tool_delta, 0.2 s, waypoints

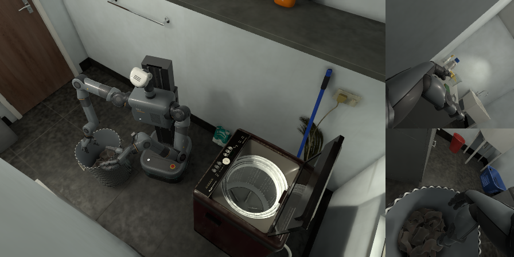R -831 1679 959, 21 97 9, -86 23 -47, 83, tips 16 -3 123, 28 96 125, 6 97 124, -17 97 121. L -485 1153 604, -100 1 3, 3 0 100, 93, tips 17 8 123, 29 -101 125, 6 -102 125, -17 -101 121. Base. Camera 2237, -1 83 56, 100 1 0

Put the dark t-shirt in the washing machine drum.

R499504520500500500501t500500500i500500500m500500500r500500500 L480500500500500500499t500500500i500500500m500501500r500500500 B500500500
